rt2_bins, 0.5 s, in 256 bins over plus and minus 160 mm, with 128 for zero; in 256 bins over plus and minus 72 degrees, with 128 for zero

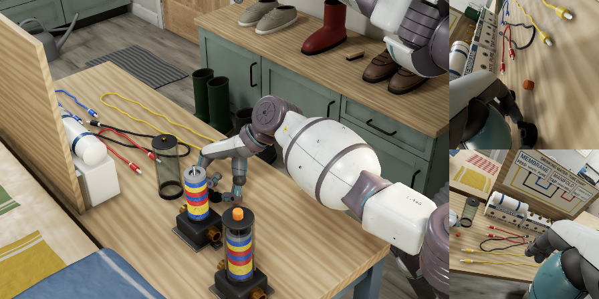R 450 -401 344, 0 0 -100, 99 -16 0, 119, tips 21 -14 152, 30 130 154, 6 130 155. L 747 -127 10, 42 22 -88, -48 88 -1, 22, tips 24 -27 133, 25 -85 135, 9 -54 93. Camera 1127 786 859, -34 -74 -59, -89 45 -5

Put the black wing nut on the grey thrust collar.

0 128 128 128 128 128 128 0 128 128 128 128 128 128 128 128 128 129 128 161 128 128 128 247 128 121 126 129 134 126 128 129 123
